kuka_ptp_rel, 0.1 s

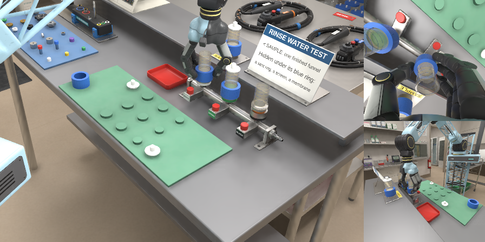R joints 27 56 22 75 -22 53 -99, 848 -199 960, 0 0 -100, -15 99 0, 50, tips 0 -35 175, 30 27 177, 0 39 179, -30 27 176. Torso joints 596. Camera -231 -595 1626, 73 32 -60, 42 -91 4

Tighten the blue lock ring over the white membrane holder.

PTP_REL {A1 -1.31, A2 -0.36, A3 -2.33, A4 0.08, A5 2.38, A6 -0.40, A7 8.82}
GRIP(36.0)
